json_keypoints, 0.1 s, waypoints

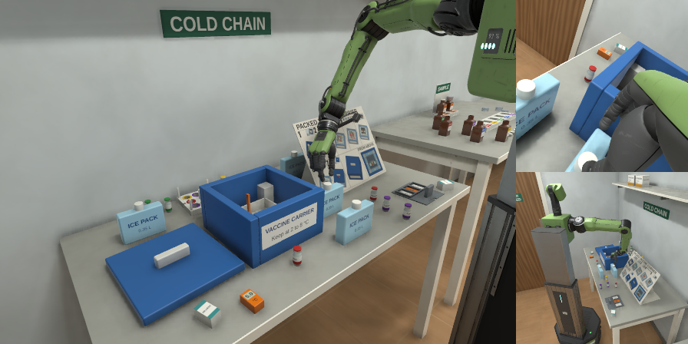R 280 -373 147, -9 16 -98, 73 68 4, 26, tips 15 18 124, 16 75 125, 6 43 74, -10 40 66. Base. Camera 601 507 548, -11 -92 -39, -99 13 -4
{"arm": {"points": [291.6, -392.5, 265.0, 263.6, -388.5, 146.2, 297.1, -357.4, 148.2], "thumb": [15.1, 18.4, 124.3], "index": [15.5, 74.7, 125.2], "middle": [6.1, 43.5, 74.4], "ring": [-10.1, 40.2, 66.2]}, "base": [0.0, 0.0, 0.000]}

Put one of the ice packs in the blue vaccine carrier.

{"arm": {"points": [295.7, -374.9, 263.3, 269.8, -380.5, 144.0, 303.4, -349.4, 144.0], "thumb": [15.2, 18.3, 124.3], "index": [15.4, 74.9, 125.2], "middle": [6.0, 43.8, 74.5], "ring": [-10.2, 40.2, 66.4]}}
